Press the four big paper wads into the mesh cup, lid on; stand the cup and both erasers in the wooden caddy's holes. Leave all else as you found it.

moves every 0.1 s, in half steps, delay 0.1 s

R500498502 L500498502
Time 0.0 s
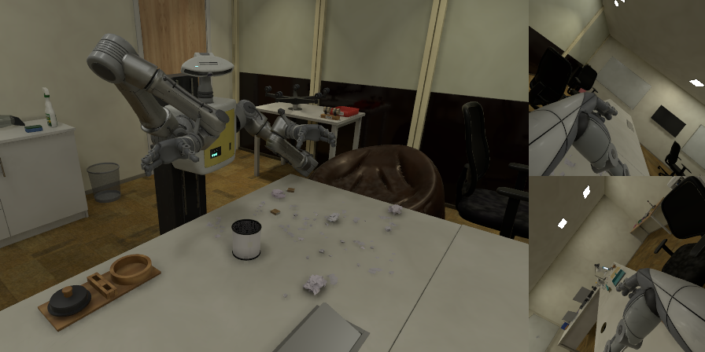C521 R444570464527505404404509473104t509490633i525612635m507613635r489613631e399511503 L550580550501516401402519502103t509510633i525388635m506387635r489387631e557639653

hold
L499498504r500511501
Lr499545493
Li501500500r499563468
Lr500554443
Lr501526449
hold
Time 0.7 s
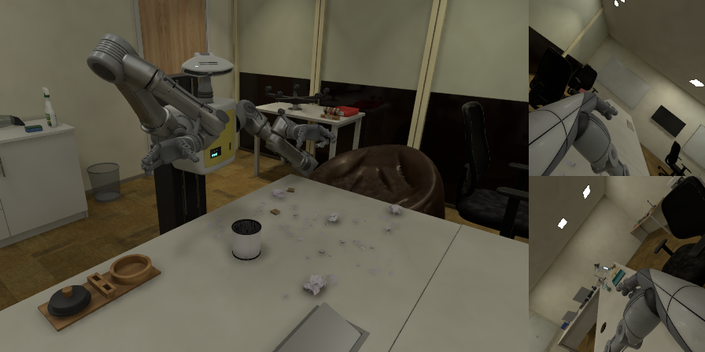C521 R444570464527505404404509473104t509490633i525612635m507613635r489613631e399511503 L550580550501516401402519502103t509510633i526388635m506387635r488456588e557639653

Lr501500492
Lr500500498
hold
Rr500489501 Lr500500499
Rr499455493
Ri501500500r499437468
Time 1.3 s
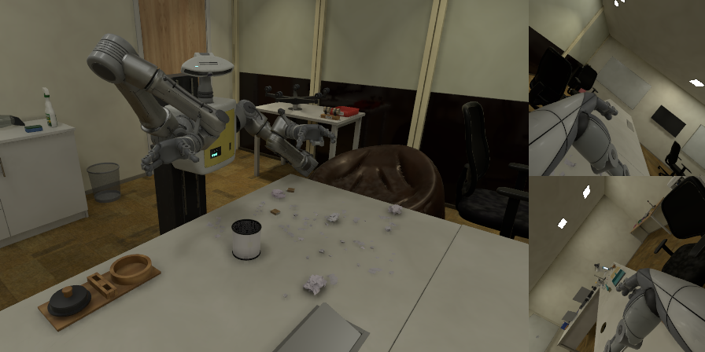C521 R444570464527505404404509473104t509490633i525612635m507613635r488597632e399511503 L550580550501516401402519502103t509510633i526388635m506387635r489457571e557639653

Rr500446443
Rr501475449
hold
hold
Rr500500498
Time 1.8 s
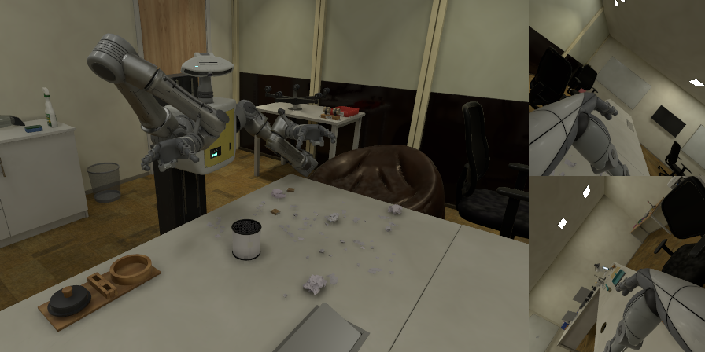C521 R444570464527505404404509473104t509490633i526612635m507613635r489544572e399511503 L550580550501516401402519502103t509510633i526388635m506387635r489457571e557639653

R497494504r500500499 L500496502
R497486504e502488500 L500488502e500490500
R499476504e506476499 L497476504e500478502
R499464504e507466497 L497464504e499466504
R499456504e502460498 L499458504e500460502
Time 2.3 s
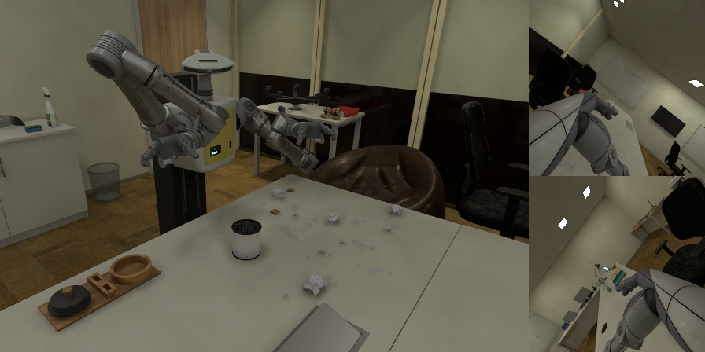C521 R444566464527505404404509473104t509490633i526612635m507613635r489544572e398506503 L550575550501516401402519502103t509510633i526388635m506387635r489457571e557634653

R498448502e497456504 L500448502e503454496
R498446502e495456505 L500446502e503454495
R500450502e500456502 L500452502e500456498
R499456504e504458499 L499458504e500460502
R499456504e504458499 L499458504e500460502
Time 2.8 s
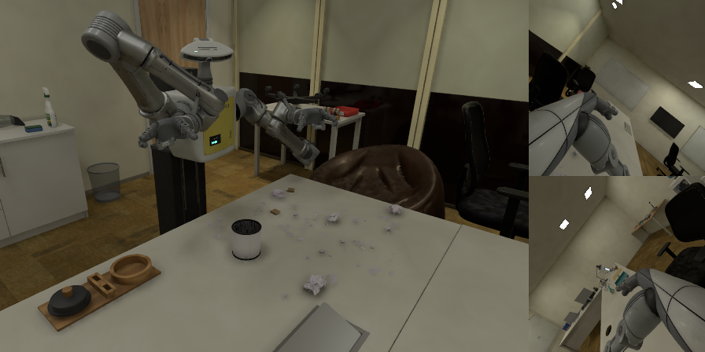C521 R444553464527506404404509473104t509490633i526612635m507613635r489544572e397495504 L550562550501516401402519502103t509510633i526388635m506387635r489457571e557622652

R499454504e504458499 L499456504e500458502
R498454502e504458499 L498456502e500458500
R498456502e504458499 L498456502e500458500
R499458504e506458499 L499458504e500460502
R499456504e504460499 L499458504e500460502
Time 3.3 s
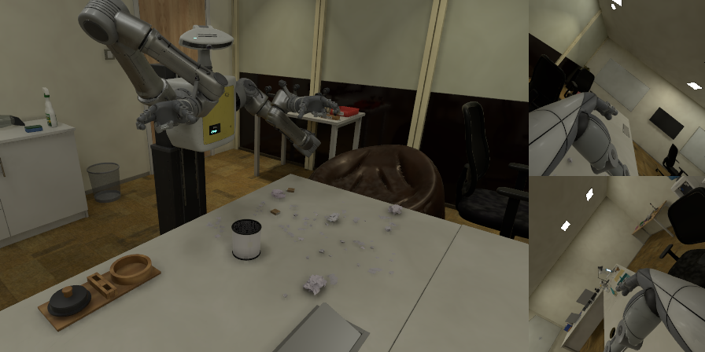C521 R443541464527506404404509473104t509490633i526612635m507613635r489544572e397483504 L550551550501516401402519502103t509510633i526388635m506387635r489457571e557610652

R499454504e502458498 L499456504e500458502
R498456502e504456499 L500456502e500458502
R498456502e504456499 L500456502e500458502
R499454504e504456499 L499456504e500458502
R499454504e506456499 L499456504e500458502
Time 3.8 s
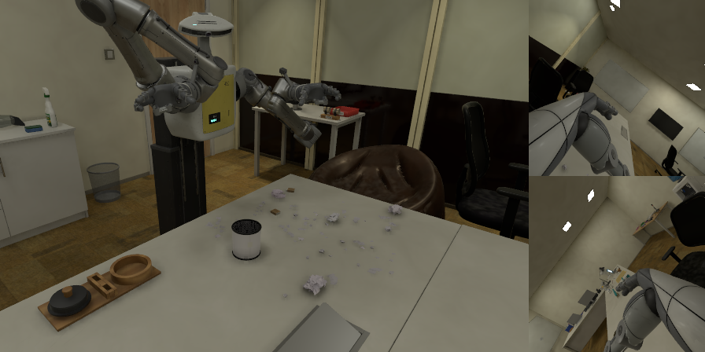C521 R444530464527506404404509473104t509490633i526612635m507613635r489544572e397472504 L550539550501516401402519502103t509510633i526388635m506387635r489457571e557599652

R499456504e506458499 L499456504e500458502
R499458504e506458499 L499458504e500460502
R497462504e507460497 L497462504e499462504
R497468504e514462493 L497470504e496468509
R500480502e514474493 L500480502e496478507
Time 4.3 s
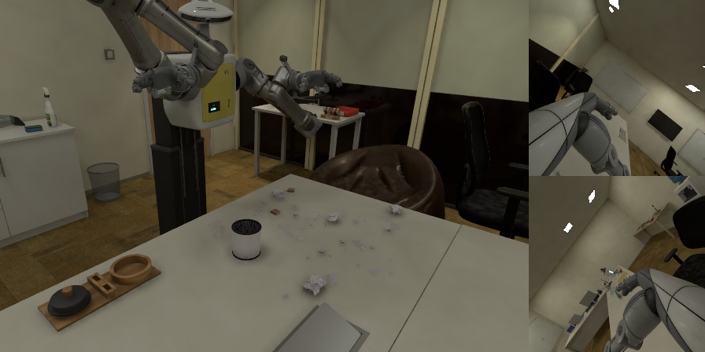C521 R443520464527505404404509473104t509490633i526612635m507613635r489544572e398461503 L550529550501516401402519502103t509510633i526388635m506387635r489457571e557588653

R500490502
hold
L499496504
hold
hold
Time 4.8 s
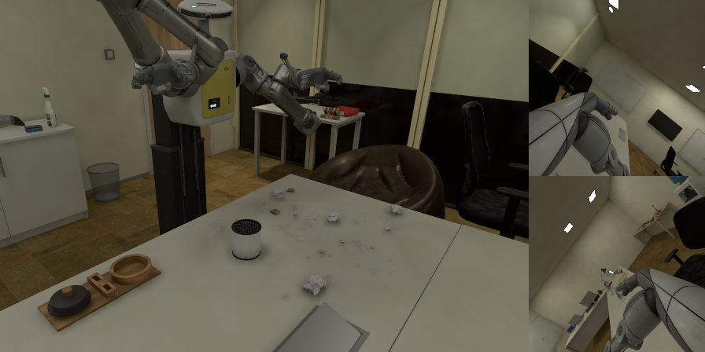C521 R444519464527505404404509473104t509490633i526612635m507613635r489544572e398460503 L550529550501516401402519502103t509510633i526388635m506387635r489457571e557587653

B500499499
B499490492
B497475480
B495461468
R484506487 B494454461
B495453461
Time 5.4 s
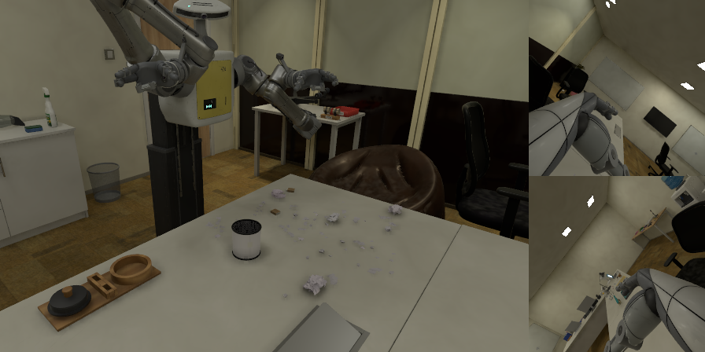C521 R426518455520505402402509480104t509490633i526612635m507613635r489544572e379460495 L538529533494516401402519509103t509510633i526388635m506387635r489457571e550587631

B496460467
B497474478
B498490490
hold
hold
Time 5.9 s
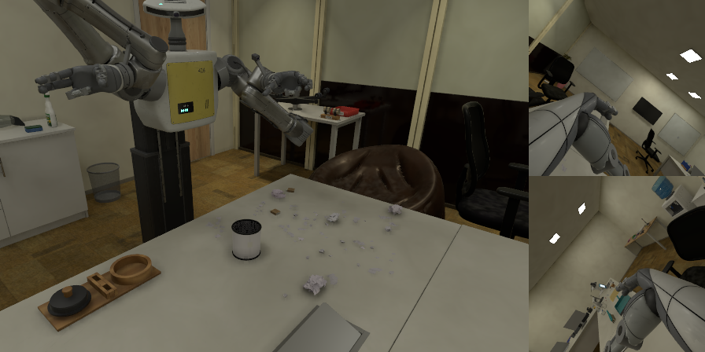C521 R400519443512506401401509488104t509490633i526612635m507613635r489544572e363459490 L519529511486517402403519517103t509510633i526388635m506387635r489457571e542588614

hold
hold
hold
hold
hold
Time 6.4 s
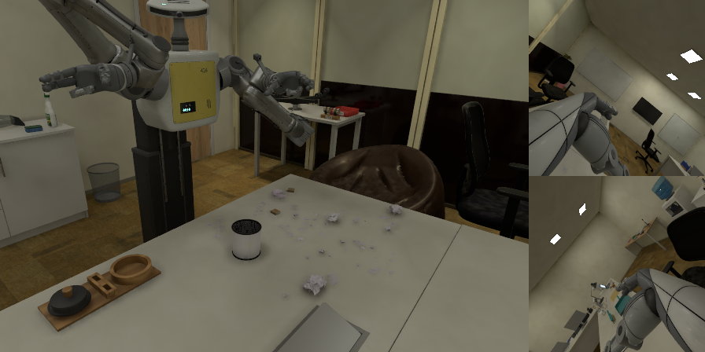C521 R401519444512506401401509488104t509490633i526612635m507613635r489544572e363460490 L520529512486516402403519517103t509510633i526388635m506387635r489457571e542587613

hold
hold
L498500500
L504512491504500499500
L520546473517502495500e518484520
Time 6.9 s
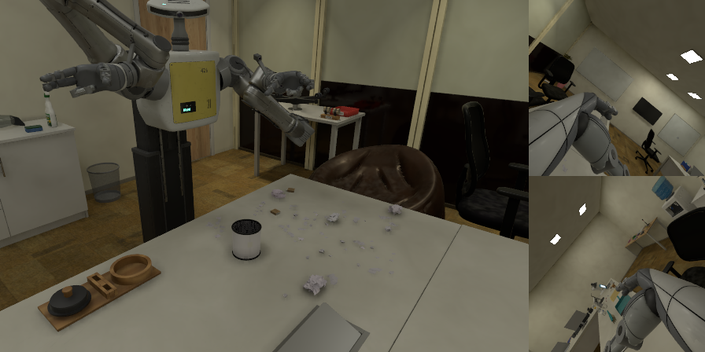C521 R402519444512505401401509488104t509490633i526612635m507613635r489544572e363460490 L521529512486517402403519517103t509510633i526388635m506387635r489457571e542587614

L546592454532502492500e535466538
L582642449545500491500e546452554
L626684463555494493500e551440570
L676712497562488496500e553424580
L723718550563480501500e551414590
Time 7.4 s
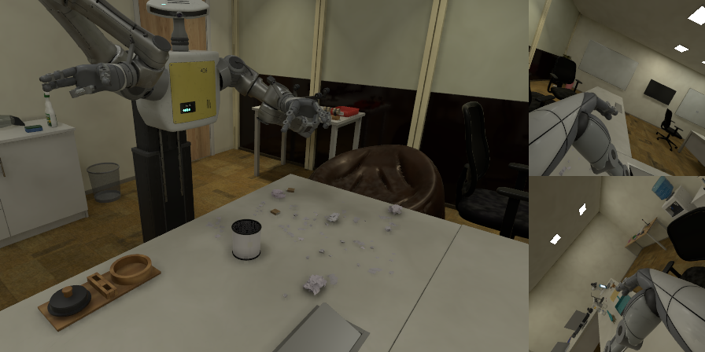C521 R402519444512505401401509488104t509490633i526612635m507613635r489544572e363459490 L542565501489552415404518523103t509510633i526388635m506387635r489457571e554574628

L757700610558470504500e544408593
L767662663550464504500e532410590
L752614693540460504500e522414580
L715570695530462502500e513426566
L662536668520468500500e506446548
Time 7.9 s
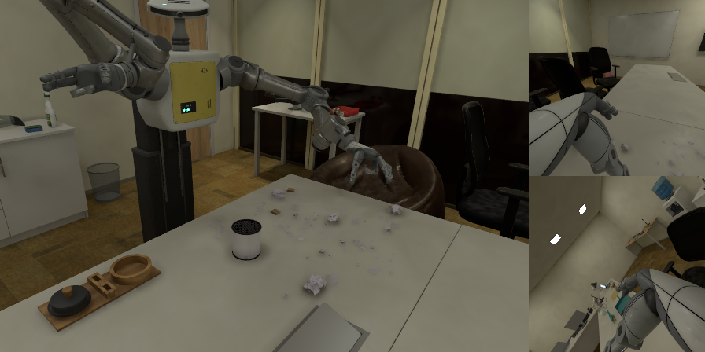C521 R402519444512505401401509488104t509490633i526612635m507613635r489544572e363460490 L609611536506584445400508501103t509510633i526388635m506387635r489457571e562552651

L601514615512478500500e502468529
L546504556506488499500e500488512
Le500498498
hold
hold
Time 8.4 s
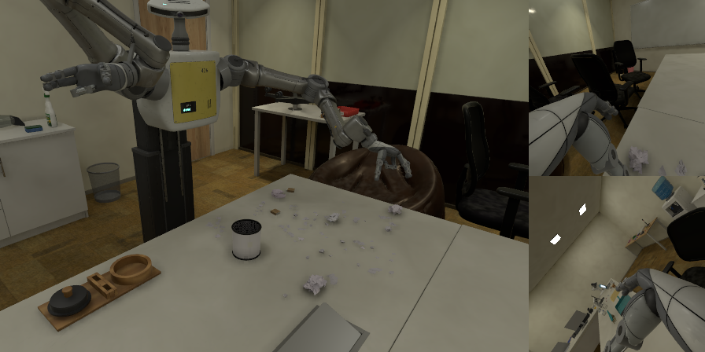C521 R402519444512505401401509488104t509490633i526612635m507613635r489544572e363459490 L628614556513587453401508488103t509510633i526388635m506387635r489457571e562548656

hold
hold
L498496502
L496496501
hold
hold
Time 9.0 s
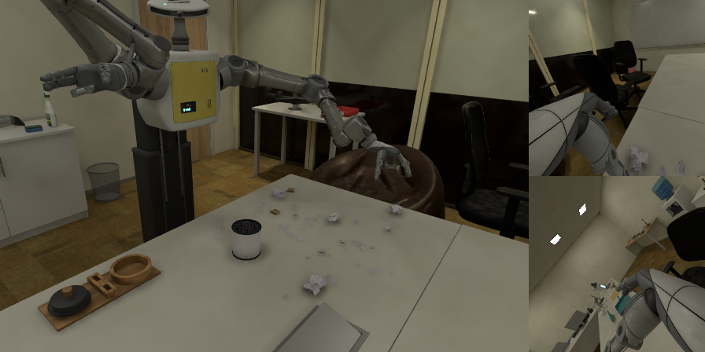C521 R402519444512505401401509488104t509490633i526612635m507613635r489544572e363460490 L627614556513587453401508488103t509510633i526388635m506387635r489457571e562548656

L501522496t500497501i500501501m500501500
L502548488t501496501i500504501m500504500
L504566482t500491502
L506568481500502500500t500499500i500499500m500501500e494548462
L503562484t499500500i500496499m500501500e493542466
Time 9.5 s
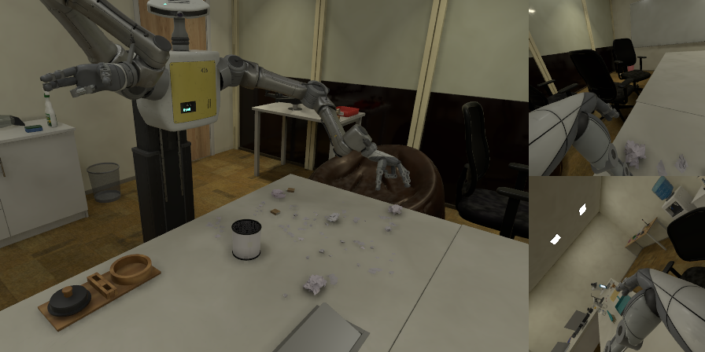C521 R402519444512505401401509488104t509490633i526612635m507613635r489544572e363460490 L629627553512588453401508489094t510504635i526394637m506391635r489457571e561557650

L502546490t500491502i500499500m500506501r500499498e491534474
L499524496t500501499i500497499m500501500r500499500e493522482
L498506500t499502500i500499500r500500501e498508491
Lt499497500i500501500m500502500r500500499
Lt500503499i500501500m500499500r500500501
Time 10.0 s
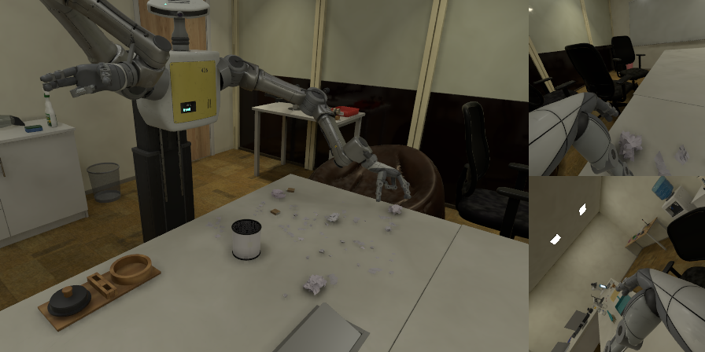C521 R402519444512505401401509488104t509490633i526612635m507613635r489544572e363460490 L629634551512588453401508489097t510505634i526390636m506392635r489456571e560561647

hold
Li500496498r500500501
L498502498t500501499i500493498m500502499
L502518488t501496500i500497498m500506500
L506536481t501492500i501501498m500509500
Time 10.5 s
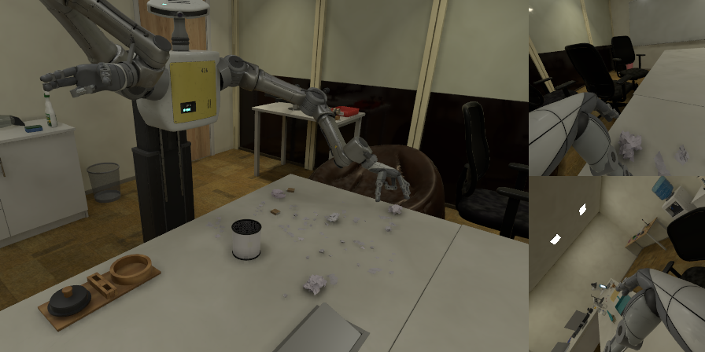C521 R402519444512505401401509488104t509490633i526612635m507613635r489544572e363460490 L629636550512588453401508489094t510504634i525393637m506395635r489456571e559563645

L507542477498500498500t502490500i501506499m500510500
L504534480t502490500m500511500
L500518490t502490500i500506499m500511500
L498504498t502489500i500507499m500511500
Lt502488501i500510500m500511500
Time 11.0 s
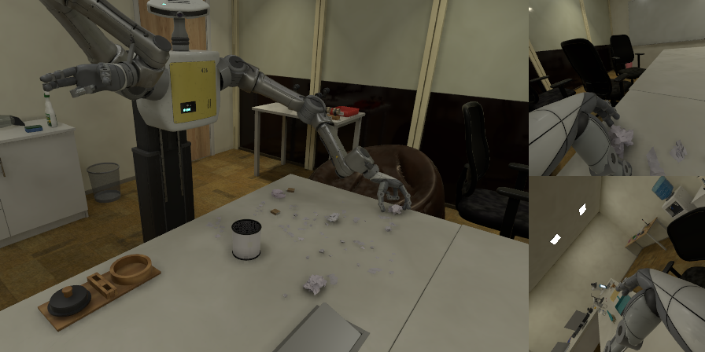C521 R402519444512505401401509488104t509490633i526612635m507613635r489544572e363460490 L630643546513587453401509489067t512491634i526403635m506411635r489456571e557569639

Lt502489500i500510500m500511500
Lt502490500i500511500m501511500
Lt501491500i500511500m501511500
Lt501491500i500511500m500511500
Lt502491500i500511500m500506500
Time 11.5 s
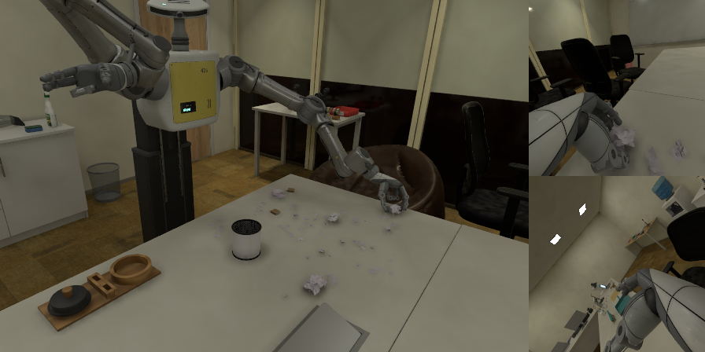C521 R402519444512505401401509488104t509490633i526612635m507613635r489544572e363460490 L630643546513587453401509489039t514478634i526418635m507426636r489456571e557569639

Lt502490500i500511500m500505500
Lt500499500i500501500m500502499
Lt500499500i499500500m500505499r500500499
L498494502t500499499i499501499m500505499r500500498
L498474502e510480500
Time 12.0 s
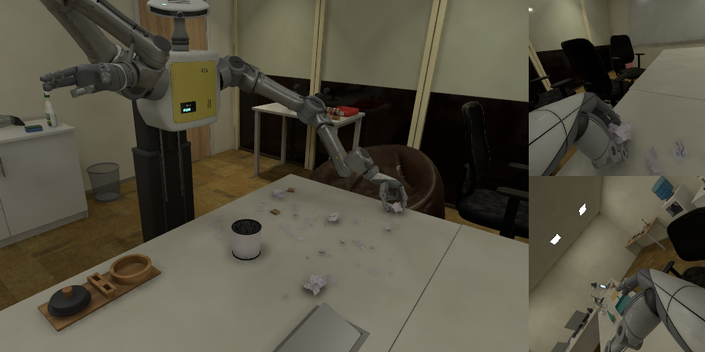C521 R402519444512505401401509488104t509490633i526612635m507613635r489544572e363460490 L631643546513587453401509489027t515473634i525425636m507433635r489456571e557569639

L500454502i500502500r500500498
L500448502
L498456502
L498472500
hold
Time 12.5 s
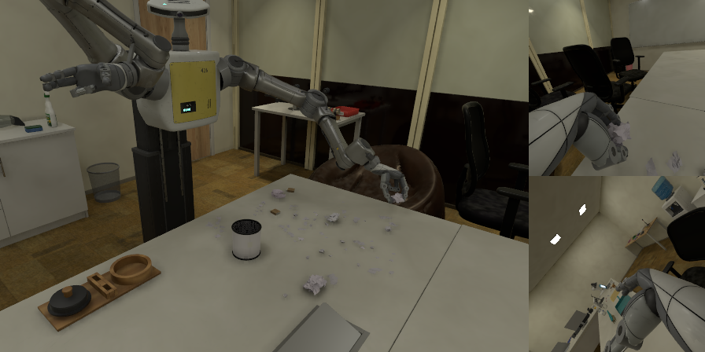C521 R402519444512505401401509488104t509490633i526612635m507613635r489544572e363460490 L630633546513587453401509489024t515472634i525427636m507436635r489456569e560562642

hold
hold
L487476495500502500500
L472452486500504500500
L450436475502508500500e513460509
L433432468502510500500e513456507
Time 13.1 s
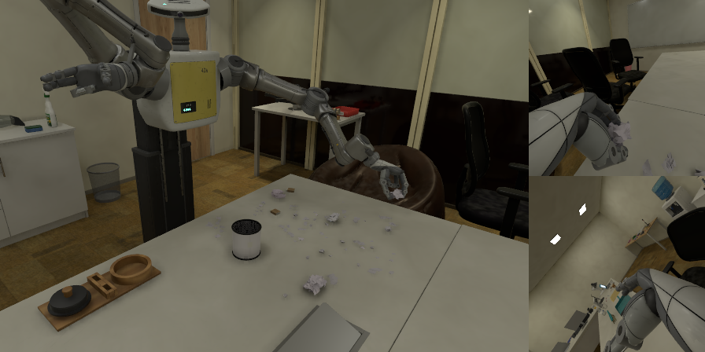C521 R402519444512505401401509488104t509490633i526612635m507613635r489544572e363460490 L627626544512587452401509491024t515472634i525427636m507436635r489456569e561557644

L423432460502512500500e510464502
L415440456500514500500e509470496
L408454452500514502500
L404466450502514502500
L403482447502514500500e502500470
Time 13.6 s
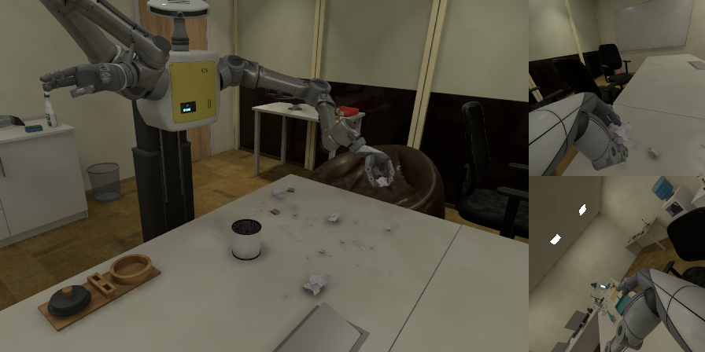C521 R402519444512505401401509488104t509490633i526612635m507613635r489544572e363460490 L604612533507588452400509502024t515472634i525427636m507436635r489456569e563551643

L401492447500514500500e501504464
L399496447500514502500
L400498449502514502500
L400498449502514500500
L400498449500514500500e493516443
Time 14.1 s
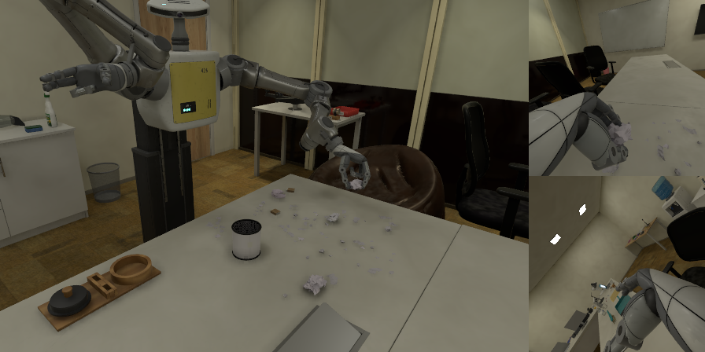C521 R402519444512505401401509488104t509490633i526612635m507613635r489544572e363460490 L577610519501588453401509515024t515472634i525427636m507436635r489456569e562554633

L400498449500512500500e492512439
L400498449502512500500e490516441
L400500449502514502500e485518434
L400498449500514502500e483516433
L402498451500514500500e480516430
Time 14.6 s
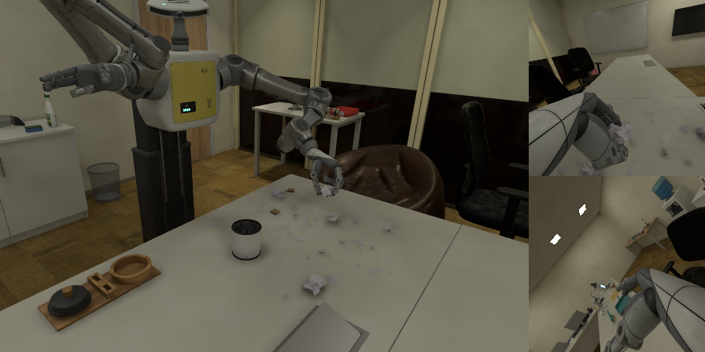C521 R402519444512505401401509488104t509490633i526612635m507613635r489544572e363460490 L550610505495589454404508527024t515472634i525427636m507436635r489456569e559558616

L402498451500512500500e476516430
L402498449500512500500e470516426
L400498449502512500500e468514426
L400498451502514500500e464512425
L402498451500514500500e462510429
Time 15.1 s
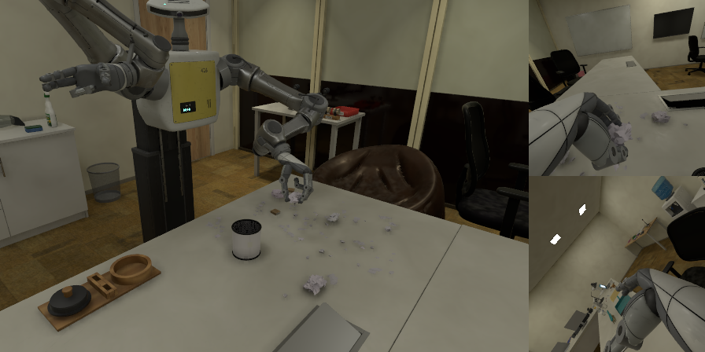C521 R402519444512505401401509489104t509490633i526612635m507613635r489544572e363460490 L523610491490589456408508538024t515472634i525427636m507436635r489456569e551562596

L402500451500512500500e455512430
L404502452500512500500e451510429
L408510452500512502500e450510435
L417518458500512502500e450516445
L444528474e462520466
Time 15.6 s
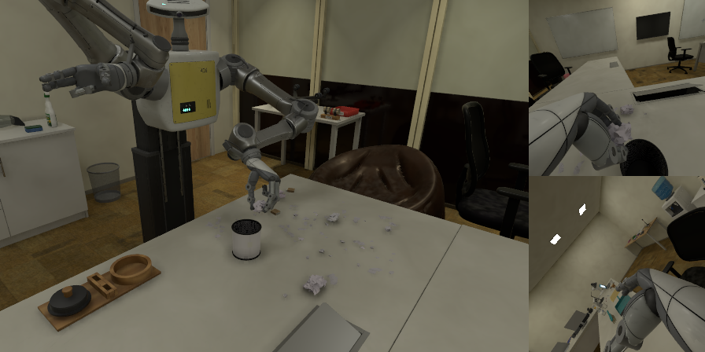C521 R402519444512505401401509489104t509490633i526612635m507613635r489544572e363460490 L499611479485589458412508547024t515472634i525427636m507436635r489456569e540564581

L475534491e478520487
L496522501498502500500
L499508504
L502500502500500500500
L500498502
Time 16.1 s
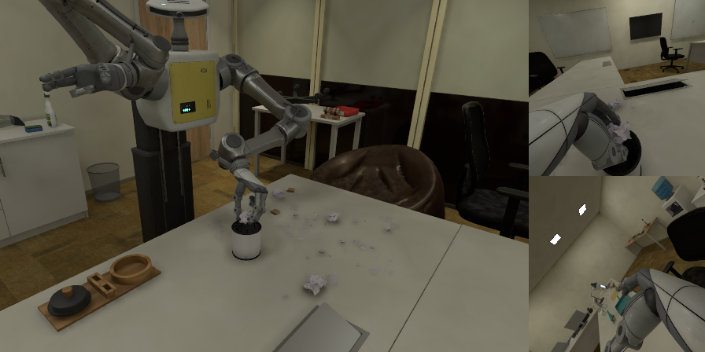C521 R402519444512505401401509488104t509490633i526612635m507613635r489544572e363460490 L492618475483589458414508551024t515472634i525427636m507436635r489456569e535568577

hold
hold
hold
hold
L501498504
L503498505
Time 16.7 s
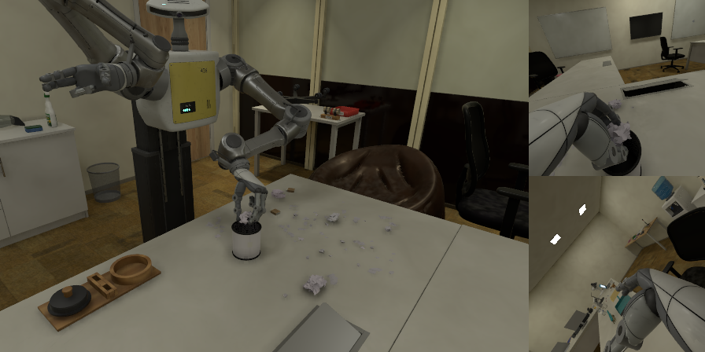C521 R402519444512505401401509488104t509490633i526612635m507613635r489544572e363460490 L492618475483589458414508550024t515472634i525427636m507436635r489456569e535568577

hold
hold
hold
L497514504t500499500m500499500
L495530505t500501501i500498500m500494501r500500501
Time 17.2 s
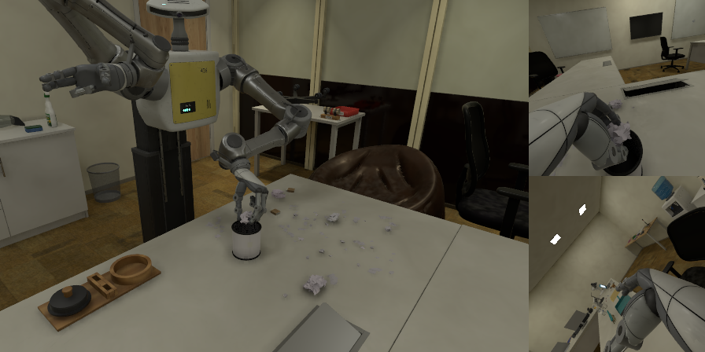C521 R402519444512505401401509488104t509490633i526612635m507613635r489544572e363460490 L492619476483589458414508550024t515472634i525427636m507436635r489456569e535569578

L495532503t499504501i500495500m500488501r500500502
L497526504t499505500i500495500m500487500r500500503
L499514504
L499506504
Lt499506500m499494501
